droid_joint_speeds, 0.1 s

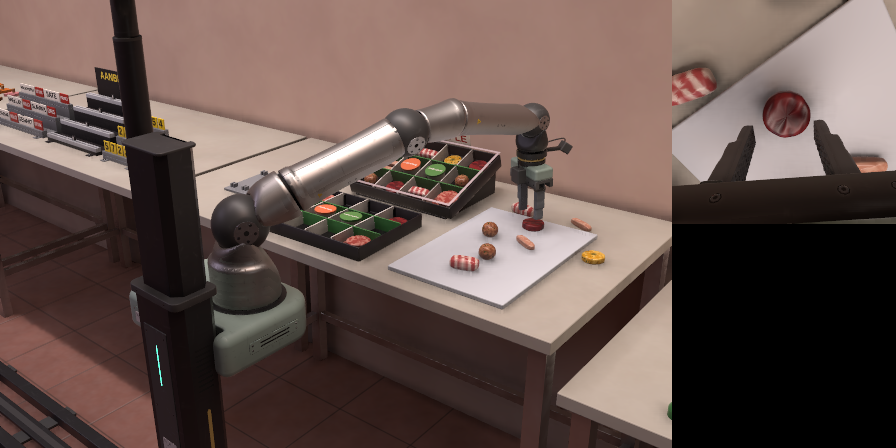R joints 28 63 23 40 -22 76 14, 720 -255 61, 5 -3 -100, -45 -89 0, 56. Torso joints 486. Base. Camera -831 -1109 762, 66 64 -39, 69 -72 -3

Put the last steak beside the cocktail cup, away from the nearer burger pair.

[-0.01, 0.15, -0.02, -0.14, 0.00, -0.01, -0.05, 0.50, 0.000, 0.000, 0.000, 0.00]
